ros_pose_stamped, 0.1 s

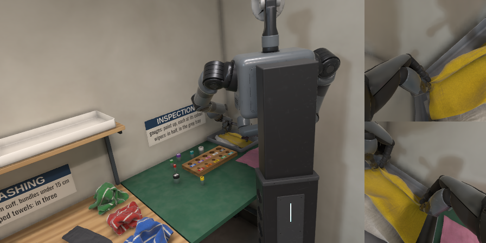R 531 -3 39, 25 6 -97, 71 -69 14, 0, tips 15 33 124, 23 46 124, 6 45 63, -14 43 56. L 700 96 41, 19 -4 -98, -61 78 -15, 0, tips 17 -33 123, 24 -48 124, 6 -45 63, -14 -43 57. Base. Camera -1007 341 770, 94 4 -34, -1 -99 -13
right_pose: {position: {x: 0.5306, y: -0.0031, z: 0.0390}, orientation: {x: 0.910, y: 0.395, z: 0.127, w: 0.023}}
right_gripper: {position: 0.0000}
right_thumb: {thumb_x: 0.0151, thumb_y: 0.0333, thumb_z: 0.1238}
right_index: {index_x: 0.0234, index_y: 0.0464, index_z: 0.1235}
right_middle: {middle_x: 0.0056, middle_y: 0.0452, middle_z: 0.0634}
right_ring: {ring_x: -0.0135, ring_y: 0.0426, ring_z: 0.0562}
left_pose: {position: {x: 0.6997, y: 0.0962, z: 0.0411}, orientation: {x: -0.327, y: 0.940, z: -0.049, w: 0.086}}
left_gripper: {position: 0.0000}
left_thumb: {thumb_x: 0.0169, thumb_y: -0.0327, thumb_z: 0.1229}
left_index: {index_x: 0.0236, index_y: -0.0482, index_z: 0.1238}
left_middle: {middle_x: 0.0056, middle_y: -0.0450, middle_z: 0.0633}
left_ring: {ring_x: -0.0136, ring_y: -0.0431, ring_z: 0.0566}
base: {forward: 0.0000, left: 0.0000, turn_left: 0.000}

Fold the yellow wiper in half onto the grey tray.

right_pose: {position: {x: 0.5315, y: -0.0036, z: 0.0348}, orientation: {x: 0.910, y: 0.394, z: 0.124, w: 0.019}}
right_thumb: {thumb_x: 0.0174, thumb_y: 0.0419, thumb_z: 0.1217}
right_index: {index_x: 0.0224, index_y: 0.0383, index_z: 0.1205}
right_middle: {middle_x: 0.0056, middle_y: 0.0453, middle_z: 0.0634}
right_ring: {ring_x: -0.0133, ring_y: 0.0419, ring_z: 0.0569}
left_pose: {position: {x: 0.7000, y: 0.0950, z: 0.0358}, orientation: {x: -0.327, y: 0.940, z: -0.042, w: 0.087}}
left_thumb: {thumb_x: 0.0173, thumb_y: -0.0386, thumb_z: 0.1213}
left_index: {index_x: 0.0227, index_y: -0.0423, index_z: 0.1213}
left_middle: {middle_x: 0.0056, middle_y: -0.0450, middle_z: 0.0632}
left_ring: {ring_x: -0.0135, ring_y: -0.0428, ring_z: 0.0565}
base: {forward: 0.0001, left: 0.0000, turn_left: 0.000}
